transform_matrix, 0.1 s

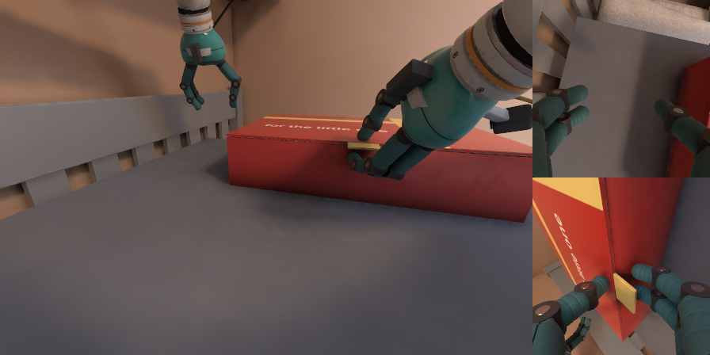R 511 -77 886, 74 30 -60, -65 10 -75, 22, tips 0 -20 146, 12 18 147, -12 18 146. L 741 209 926, 43 0 -90, -1 -100 0, 65, tips 0 42 146, 12 -40 147, -12 -40 147. Base. Head 8 22. Camera 190 13 965, 92 13 -37, 14 -99 0
right matrix: 0.159 -0.653 0.740 0.511 -0.950 0.104 0.296 -0.077 -0.270 -0.750 -0.604 0.886; gripper: 0.022; thumb: 0.000 -0.020 0.146; index: 0.012 0.018 0.147; middle: -0.012 0.018 0.146
left matrix: 0.902 -0.006 0.431 0.741 -0.007 -1.000 0.000 0.209 0.431 -0.003 -0.902 0.926; gripper: 0.065; thumb: 0.000 0.042 0.146; index: 0.012 -0.040 0.147; middle: -0.012 -0.040 0.147
base: 0.000 0.000 0.000
head: 0.138 0.384

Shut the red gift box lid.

right matrix: 0.159 -0.655 0.739 0.511 -0.950 0.103 0.296 -0.077 -0.270 -0.749 -0.606 0.886; gripper: 0.020; thumb: 0.000 -0.019 0.145; middle: -0.012 0.017 0.147
left gripper: 0.066; index: 0.012 -0.041 0.147; middle: -0.012 -0.041 0.147
